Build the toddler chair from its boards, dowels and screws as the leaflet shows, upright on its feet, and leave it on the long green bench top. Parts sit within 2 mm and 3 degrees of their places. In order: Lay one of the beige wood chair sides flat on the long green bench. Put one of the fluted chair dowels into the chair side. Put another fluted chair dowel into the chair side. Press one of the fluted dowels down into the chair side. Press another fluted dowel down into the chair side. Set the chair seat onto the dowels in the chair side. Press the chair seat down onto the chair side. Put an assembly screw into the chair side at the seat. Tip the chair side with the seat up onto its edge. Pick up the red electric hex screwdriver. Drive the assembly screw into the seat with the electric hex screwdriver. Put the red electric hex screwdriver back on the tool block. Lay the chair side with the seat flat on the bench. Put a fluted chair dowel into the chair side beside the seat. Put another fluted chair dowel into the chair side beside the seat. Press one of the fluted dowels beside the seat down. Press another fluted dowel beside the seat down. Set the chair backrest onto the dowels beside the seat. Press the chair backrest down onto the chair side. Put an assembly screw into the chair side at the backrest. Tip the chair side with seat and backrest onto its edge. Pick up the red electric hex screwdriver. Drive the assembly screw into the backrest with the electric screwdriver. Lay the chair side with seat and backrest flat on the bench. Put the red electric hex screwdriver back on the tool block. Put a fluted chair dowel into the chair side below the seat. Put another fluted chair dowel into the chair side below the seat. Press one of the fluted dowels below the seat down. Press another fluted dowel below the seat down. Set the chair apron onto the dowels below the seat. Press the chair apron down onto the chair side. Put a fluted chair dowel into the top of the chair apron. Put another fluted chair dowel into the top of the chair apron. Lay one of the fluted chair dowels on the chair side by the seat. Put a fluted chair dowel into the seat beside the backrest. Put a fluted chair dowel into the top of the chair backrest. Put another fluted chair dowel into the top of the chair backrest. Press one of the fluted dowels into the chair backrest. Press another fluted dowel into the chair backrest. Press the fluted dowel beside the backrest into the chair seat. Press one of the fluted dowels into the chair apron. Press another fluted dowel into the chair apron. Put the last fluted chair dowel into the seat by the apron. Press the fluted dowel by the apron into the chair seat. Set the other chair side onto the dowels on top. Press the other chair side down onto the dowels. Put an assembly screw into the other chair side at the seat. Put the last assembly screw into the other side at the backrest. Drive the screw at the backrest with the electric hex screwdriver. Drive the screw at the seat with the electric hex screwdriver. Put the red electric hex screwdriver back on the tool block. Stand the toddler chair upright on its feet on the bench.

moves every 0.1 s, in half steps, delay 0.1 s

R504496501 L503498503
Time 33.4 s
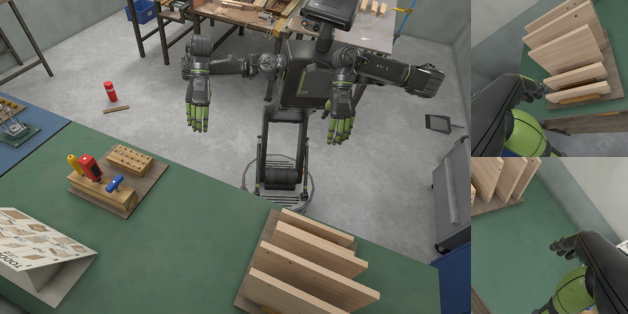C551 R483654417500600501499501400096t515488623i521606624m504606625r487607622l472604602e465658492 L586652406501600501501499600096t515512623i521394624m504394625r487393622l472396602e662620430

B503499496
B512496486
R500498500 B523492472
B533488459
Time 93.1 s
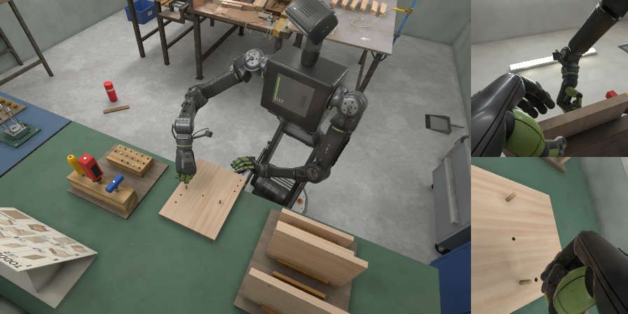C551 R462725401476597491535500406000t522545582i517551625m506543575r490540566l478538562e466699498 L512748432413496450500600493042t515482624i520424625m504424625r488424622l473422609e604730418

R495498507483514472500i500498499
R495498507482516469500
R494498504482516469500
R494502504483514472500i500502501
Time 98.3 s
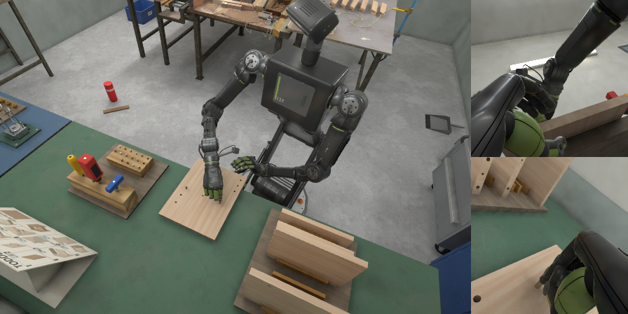C551 R497736384512593465507464407000t521543580i518546624m506543575r490540566l478539560e484718496 L513748432413496450499600492042t515482624i520424625m504424625r488424622l473422609e604730418

R504544501
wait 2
R502546501i499505502
R502550501
hold
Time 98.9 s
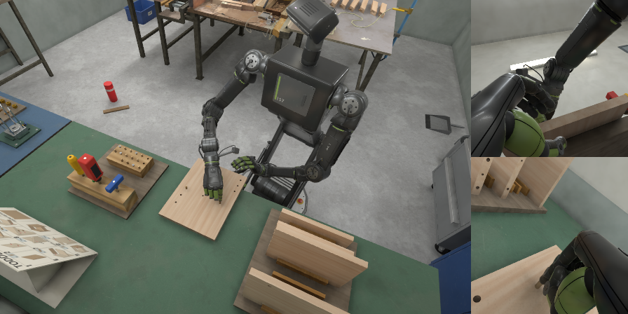C551 R497736384512592464507463407000t521543580i518546624m506543575r490540566l478539560e484718496 L513747432413496450499600492042t515482624i520424625m504424625r488424622l473422609e604730418

hold
Ri499506502
R498502495500500500500
hold
Ri499505501
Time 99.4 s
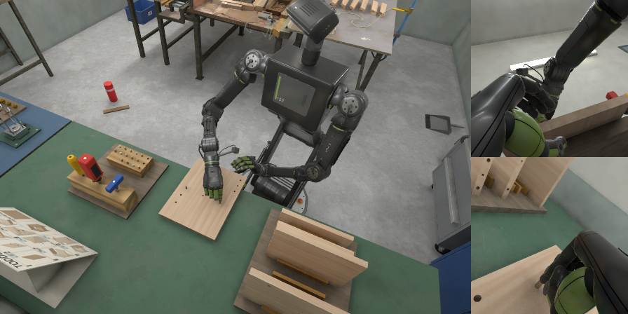C551 R497735385512593464508463407000t521544580i517548625m506543575r490540566l478539560e484718496 L513748432413496450500600492042t515482624i520424625m504424625r488424622l473422609e604730418

Ri500499500
hold
R505494504i500498499
R504476506504500500500
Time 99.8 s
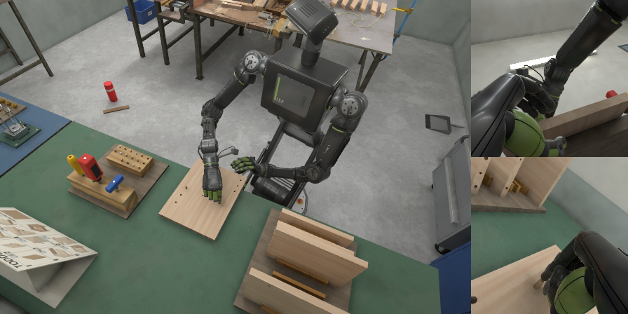C551 R496736383512592464507463408000t521544580i516552626m506543575r490540566l478539560e484718496 L512748431413496450500600493042t515482624i520424625m504424625r488424622l473422609e604730418

R503454508510500502500i501495498
R501458507i501496499
R501480503i501496499
Ri500498500
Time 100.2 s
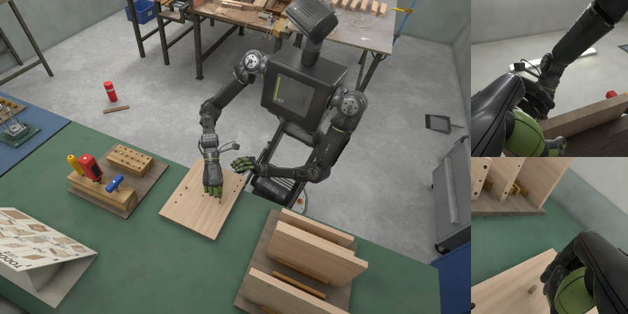C551 R496730385512594468508467406000t521544580i517548624m506543575r490540566l478539560e482716494 L512748432413496450500600493042t515482624i520424625m504424625r488424622l473422609e604730418

R502496501501500498500i499501500
R502498501
Ri500502501
Ri500502501
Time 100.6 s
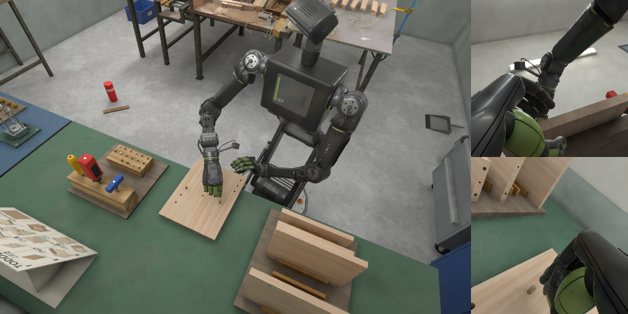C551 R496729385512594468507467406000t521544580i518545624m506543575r490540566l478539560e482715494 L512748432413496450500600493042t515482624i520424625m504424625r488424622l473422609e604730418

hold
L512488507
L537460521
L560436533
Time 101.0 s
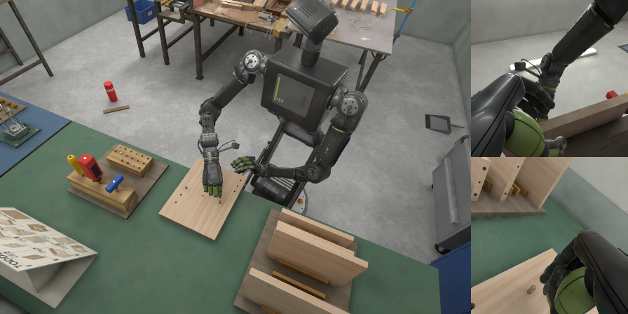C551 R496729385512594468507467406000t521544580i518547624m506543575r490540566l478539560e482715494 L513747432413496450500600493042t515482624i520424625m504424625r488424622l473422609e605730418

L569426538
L569426538
L566426539
L566426539
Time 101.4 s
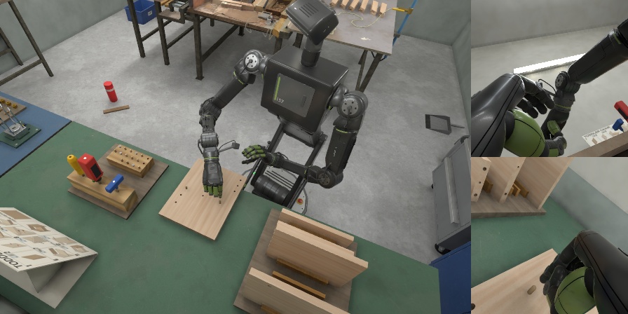C551 R496729385513594468507467406000t521544580i518547624m506543575r490540566l478539560e482715494 L524734439413497450500600493042t515482624i520424625m504425625r488424622l473422609e617729411

L566426539
L556438533
L532464517499500504500
hold
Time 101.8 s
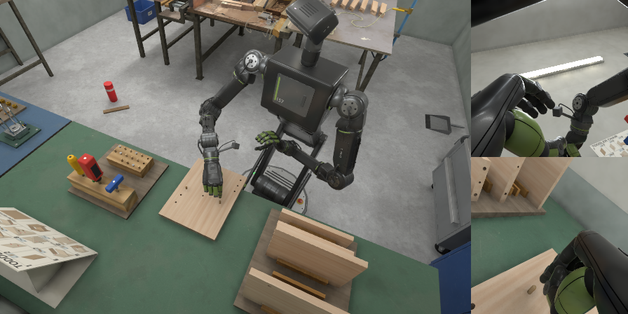C551 R496729385512594468507467406000t521544580i518547624m506543575r490540566l478539560e482715494 L539718447413497450501600493042t515482624i520424625m504425625r488424622l473422609e627728410

hold
hold
hold
hold
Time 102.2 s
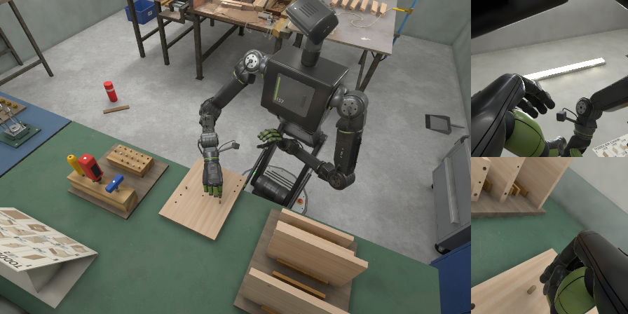C551 R496729385512594468507467406000t521544580i518547624m506543575r490540566l478539560e482715494 L541716448413496450499600493042t515482624i520424625m504425625r488424622l473422609e627728409

L501500503
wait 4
Lt500505502i501493502m500497501r500504499
Lt500516502i502482502m501487502r500518490l502512498
Lt500525500i502478500m501477501r501532471l505530486
Lt500524497i502480497m502475499r502530457l506537464
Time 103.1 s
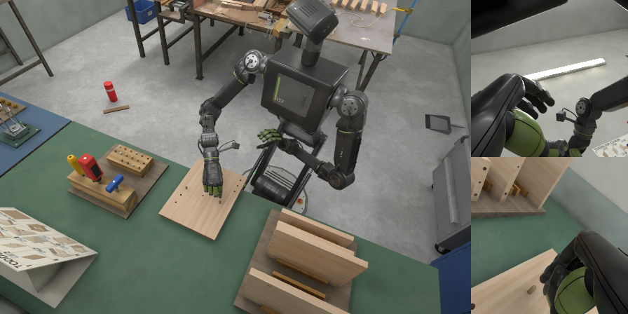C551 R496729385512594468507467406000t521544580i518547624m506543575r490540566l478539560e482715494 L540717448413496450499600493056t515488626i521415628m504420626r488432619l473426609e627728410

Li501487497m501483498r502515458l503522458
Lr501503475l501507471
Ll500500486
hold
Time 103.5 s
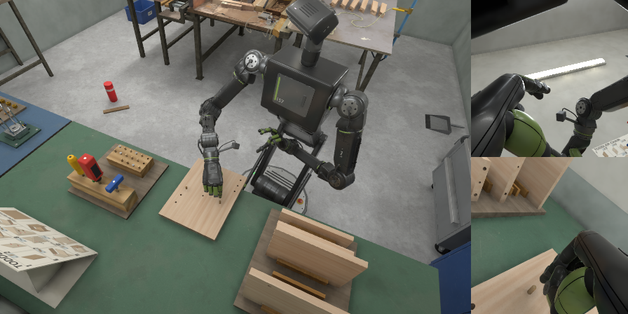C551 R496729385512594468507467406000t521544580i518547624m506543575r490540566l478539560e482715494 L540717448413496450499600493096t515511623i523394624m506395625r490460569l478461566e627728410

Lr500500499l500499497
L500498500l501500499
L499500497501500498500
L496502490501498496500
